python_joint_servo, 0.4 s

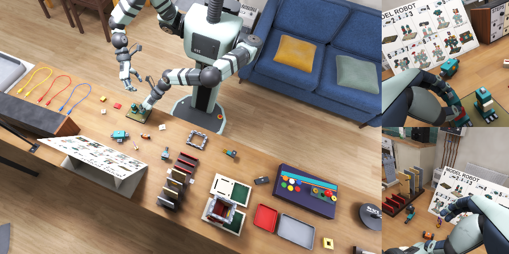R joints 156 1 -40 126 -61 -6 0, 450 -220 319, -1 58 -82, 100 0 -1, 45, tips 13 10 104, 20 68 105, 5 68 105, -8 34 55. L joints 97 -17 63 85 44 34 20, 447 -229 112, 0 -51 -86, -100 0 0, 17, tips 13 -23 104, 20 -52 105, 5 -52 105, -8 -36 47. Torso joints 770. Base. Camera 959 208 1154, -43 -12 -89, -38 92 6
right.servo_j([2.725, 0.015, -0.696, 2.202, -1.063, -0.103, 0.002])
right.gripper.move(0.045)
right.move_thumb(0.013, 0.010, 0.104)
right.move_index(0.020, 0.068, 0.105)
right.move_middle(0.005, 0.068, 0.105)
right.move_ring(-0.008, 0.034, 0.055)
left.servo_j([1.700, -0.304, 1.108, 1.490, 0.760, 0.597, 0.342])
left.gripper.move(0.017)
left.move_thumb(0.013, -0.023, 0.104)
left.move_index(0.020, -0.052, 0.105)
left.move_middle(0.005, -0.052, 0.105)
left.move_ring(-0.008, -0.036, 0.047)
torso.move(0.770)
base.move(0.000, 0.000, 0.000)

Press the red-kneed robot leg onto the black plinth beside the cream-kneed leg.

right.servo_j([2.721, 0.018, -0.695, 2.204, -1.063, -0.099, -0.003])
right.move_middle(0.005, 0.067, 0.105)
left.servo_j([1.579, -0.309, 1.149, 1.404, 0.749, 0.654, 0.214])
left.gripper.move(0.002)
left.move_thumb(0.014, -0.041, 0.098)
left.move_index(0.019, -0.043, 0.102)
left.move_middle(0.005, -0.043, 0.101)
torso.move(0.771)
